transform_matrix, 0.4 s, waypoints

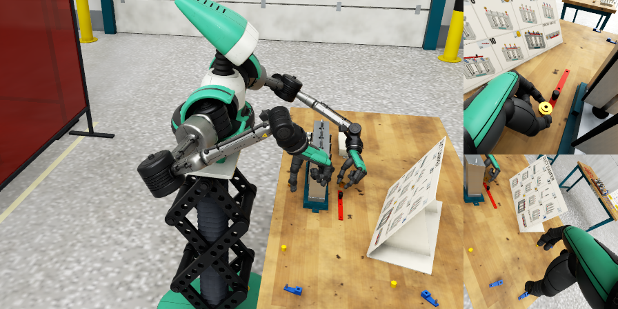R 311 -429 351, -2 -1 -100, 82 57 -2, 68, tips 15 5 124, 24 88 125, 6 88 125, -9 40 66, -21 39 59. L 455 90 39, -49 -46 -74, -69 73 0, 12, tips 15 -26 124, 16 -62 126, 7 -44 66, -10 -42 59, -22 -41 53. Base. Camera 289 -1487 1012, -14 86 -49, 99 16 0
right matrix: -0.572 0.820 -0.019 0.311 0.820 0.572 -0.009 -0.429 0.003 -0.021 -1.000 0.351; gripper: 0.068; thumb: 0.015 0.005 0.124; index: 0.024 0.088 0.125; middle: 0.006 0.088 0.125; ring: -0.009 0.040 0.066; little: -0.021 0.039 0.059
left matrix: -0.534 -0.688 -0.491 0.455 -0.509 0.726 -0.463 0.090 0.675 0.003 -0.738 0.039; gripper: 0.012; thumb: 0.015 -0.026 0.124; index: 0.016 -0.062 0.126; middle: 0.007 -0.044 0.066; ring: -0.010 -0.042 0.059; little: -0.022 -0.041 0.053
base: 0.000 0.000 0.000

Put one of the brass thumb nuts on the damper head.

right thumb: 0.015 0.006 0.124; ring: -0.010 0.040 0.066; little: -0.020 0.039 0.059
left matrix: -0.793 -0.511 -0.331 0.468 -0.461 0.860 -0.220 0.114 0.397 -0.022 -0.917 0.111; gripper: 0.000; thumb: 0.016 -0.034 0.122; index: 0.017 -0.053 0.123; ring: -0.010 -0.043 0.058
